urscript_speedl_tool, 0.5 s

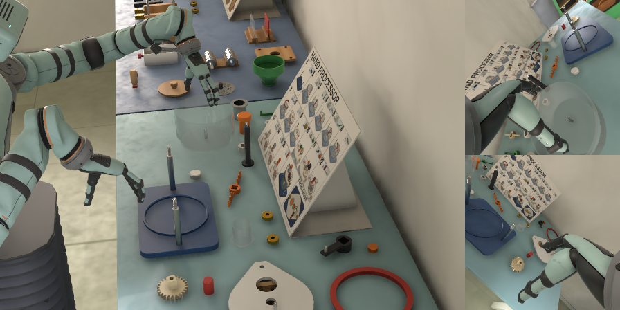R -261 844 1156, 0 100 0, 99 0 16, 81, tips 13 -10 103, 18 89 104, 3 89 105. L -123 947 1741, -1 100 -1, -63 0 78, 81, tips 13 16 100, 18 -95 101, 3 -95 102. Base. Camera 1082, -2 55 84, 100 4 0

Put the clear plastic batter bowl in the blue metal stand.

speedl(in_tool([0.000, -0.001, 0.000, 0.00, 0.00, 0.00]), a=5) # right
rq_move(0) # right
set_thumb([0.000, 0.000, 0.000]) # right
set_index([0.000, 0.000, 0.000]) # right
set_middle([0.000, 0.000, 0.000]) # right
speedl(in_tool([-0.006, 0.003, 0.025, -0.02, -0.01, 0.00]), a=5) # left
rq_move(0) # left
set_thumb([0.000, 0.000, 0.000]) # left
set_index([0.000, 0.000, 0.000]) # left
set_middle([0.000, 0.000, 0.000]) # left
set_base([0.000, 0.000, 0.000])
